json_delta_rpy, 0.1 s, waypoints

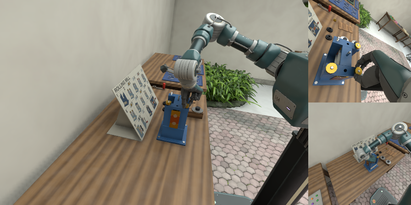R 442 -74 981, 0 -1 -100, -48 -88 1, 17, tips 16 32 123, 25 63 125, 5 65 125, -10 43 56, -22 42 51. Base. Camera 533 618 1362, 7 -87 -49, -99 -12 8

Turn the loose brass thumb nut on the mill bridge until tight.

{"arm": {"position": {"x": 1.1, "y": 0.5, "z": 2.4}, "rotation": {"roll": 0.7, "pitch": 0.4, "yaw": -29.0}, "grip": 0.02, "thumb": {"thumb_x": 4.6, "thumb_y": 28.8, "thumb_z": -13.0}, "index": {"index_x": -2.6, "index_y": -14.3, "index_z": -5.1}, "middle": {"middle_x": 0.3, "middle_y": -16.1, "middle_z": -8.0}, "ring": {"ring_x": -0.1, "ring_y": 0.3, "ring_z": -0.1}, "little": {"little_x": 0.7, "little_y": -0.8, "little_z": 0.6}}, "base": {"forward": 0.0, "left": 0.1, "turn_left": 0.0}}
